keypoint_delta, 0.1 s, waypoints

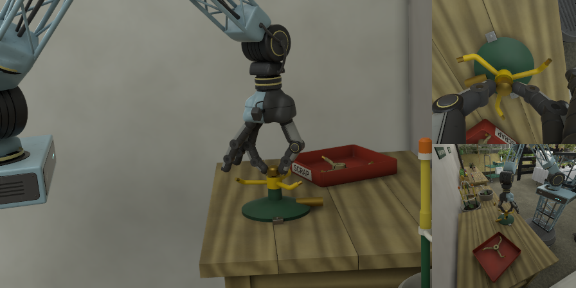R 104 357 1329, 0 100 0, -90 0 44, 24, tips 0 -24 175, 30 106 171, 0 23 177, -30 106 171. Camera 466, -2 22 98, 100 8 0

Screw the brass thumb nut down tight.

R500499500484499501518499500t500514495i500494504m500479492r500494504
